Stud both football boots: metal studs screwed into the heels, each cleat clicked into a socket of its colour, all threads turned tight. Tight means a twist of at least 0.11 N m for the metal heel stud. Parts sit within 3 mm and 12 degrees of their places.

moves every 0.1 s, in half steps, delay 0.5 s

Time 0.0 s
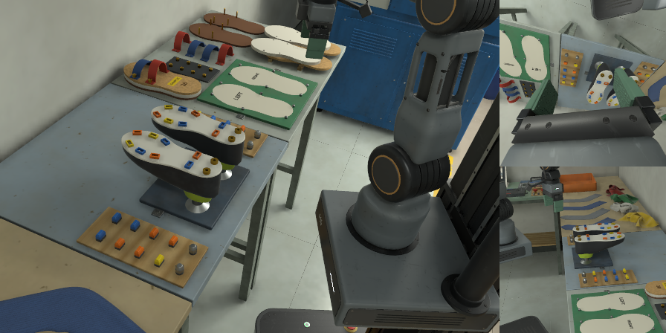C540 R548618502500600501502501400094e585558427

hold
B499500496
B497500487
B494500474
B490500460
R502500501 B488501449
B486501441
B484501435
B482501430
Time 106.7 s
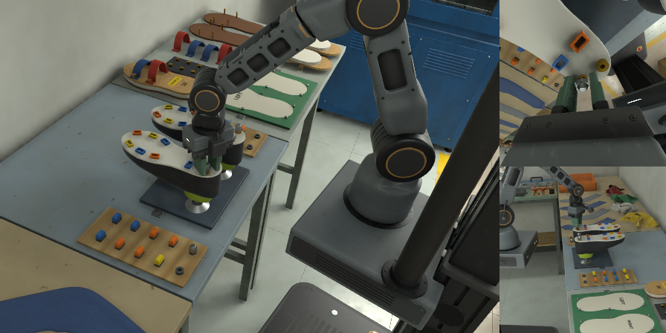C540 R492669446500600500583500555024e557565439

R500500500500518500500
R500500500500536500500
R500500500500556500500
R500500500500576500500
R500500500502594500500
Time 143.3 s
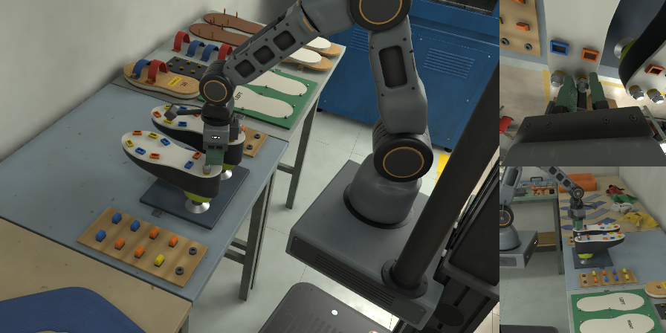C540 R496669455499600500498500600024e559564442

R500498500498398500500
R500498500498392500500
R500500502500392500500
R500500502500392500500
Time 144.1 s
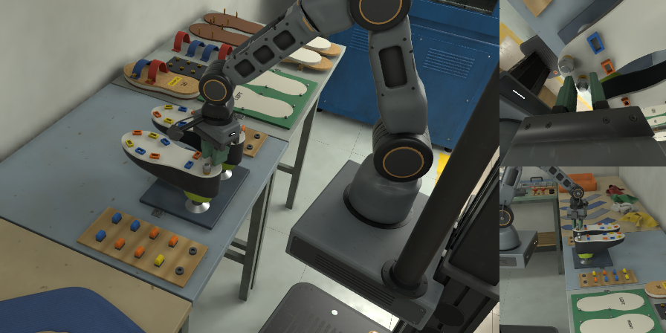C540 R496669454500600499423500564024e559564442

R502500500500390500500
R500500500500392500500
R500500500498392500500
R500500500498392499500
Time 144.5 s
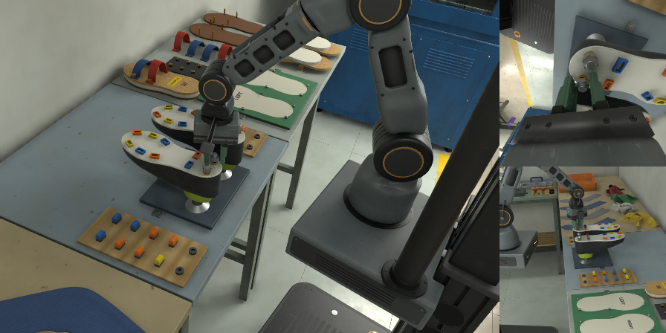C540 R496669455500600499400500496024e559564442

R500500500500392500500
R500500500500392500500
R500500500500392500500
R500500500498394500500
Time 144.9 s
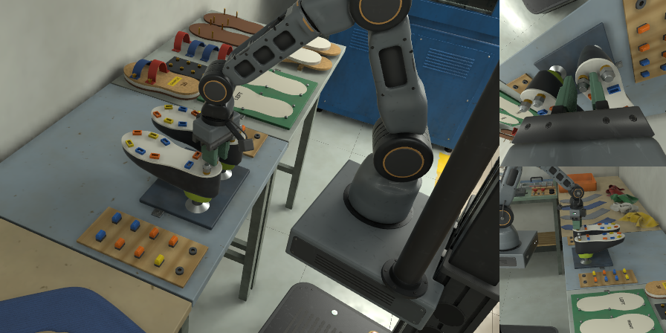C540 R496669455500600500444500417024e559564442

R500500500498392500500
R500500502500390500500
R500500502500392500500
R500500500498394500500
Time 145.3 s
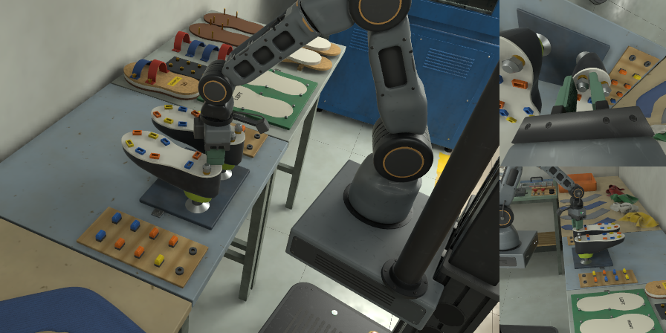C540 R496669455500600500524500403024e559564442

R500500500498396500500
R500500500500410500500
R500498500500428500500
R500498500500446500500
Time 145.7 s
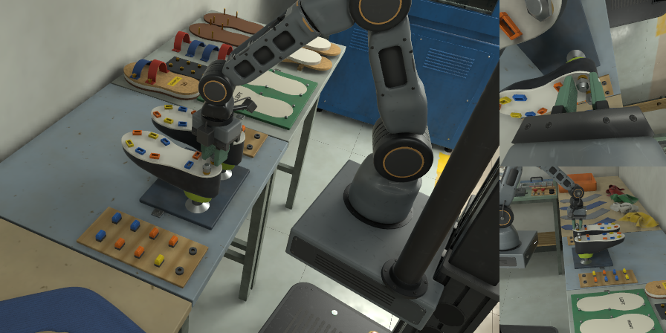C540 R496669455500600501588500452024e559564442

R500500500500466500476
hold
hold
hold
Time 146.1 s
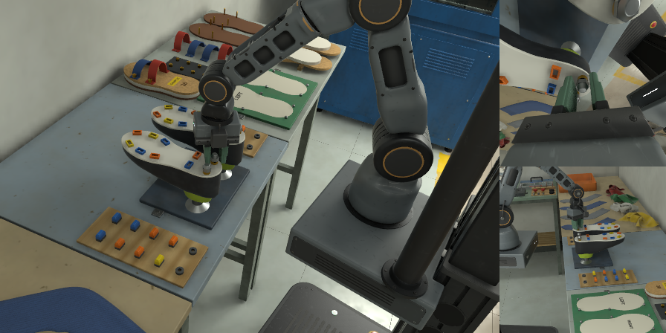C540 R496669455500600500597500526024e559564442

hold
hold
R500500500500506500500
R500500500500522500500
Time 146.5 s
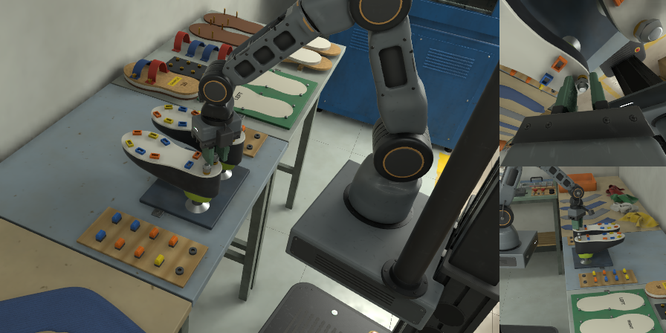C540 R496669455500600501586500552022e559564442

R500500500500542500500
R500500500500562500500
R500500500500582500500
R500500500502598500500
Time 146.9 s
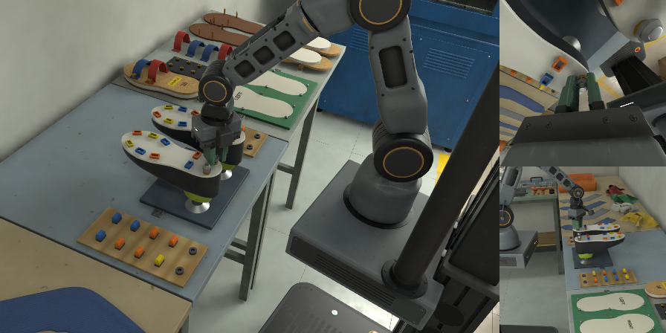C540 R496669455500600501586500551017e559564442

R500500500502608500500
R500500500502610500500
R500500500502610500500
R500500500502612500500
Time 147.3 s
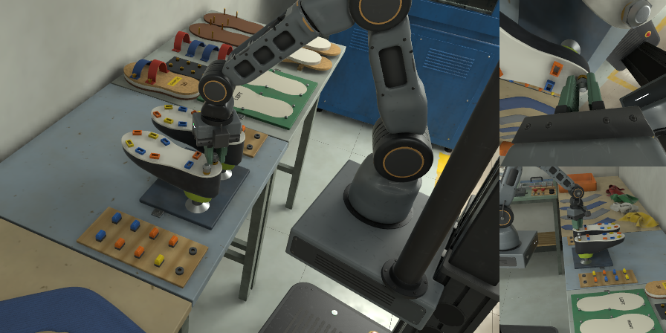C540 R496669455500600500595500530017e559564442

R500500500502612500500
R500500500502612500500
R500500500502612500500
R500500500502612500500
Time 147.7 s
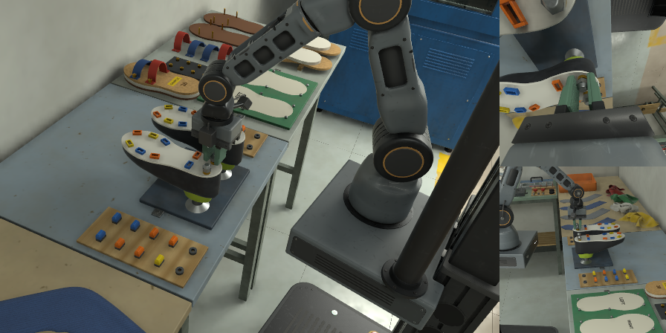C540 R496669455500600500584500447017e559564442

R500500500502612500500
R500500500502612500500
R500500500502612500500
R500500500502610500500
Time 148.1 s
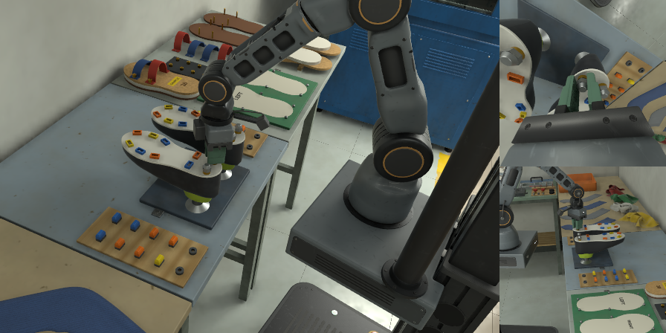C540 R496669455500600500514500401017e559564442

R500500500502612500500
R500500500502612500500
R500500500502612500500
R500500500502610500500
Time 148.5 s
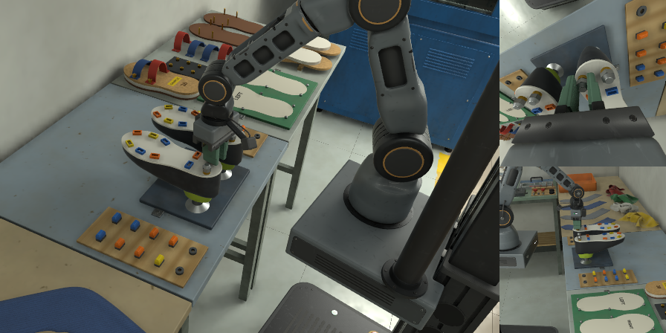C540 R496669455500600500434500425017e559565442

R500500500502610500500
R500500500502612500500
R500500500500608500500
R500500500500594500500
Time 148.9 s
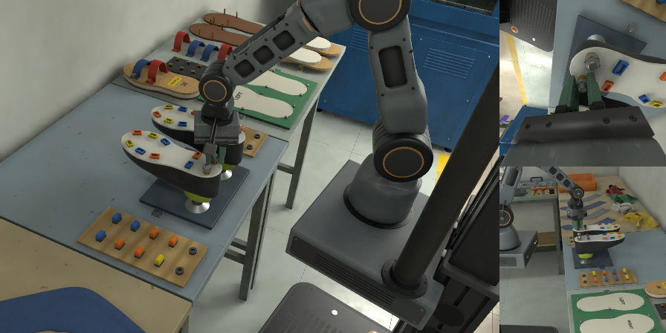C540 R496669455500600499400500501017e559564442

R500500500501578498500
R500500500500560498500
R500500500500540500500
R500500500500518500500
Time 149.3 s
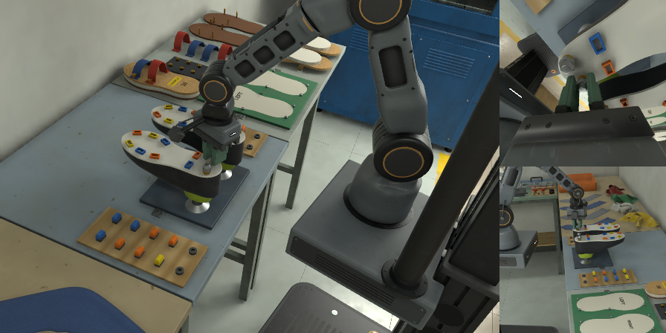C540 R496669455499600500435500576017e559564442

hold
hold
R500500500500500500510
R500500500500500500507
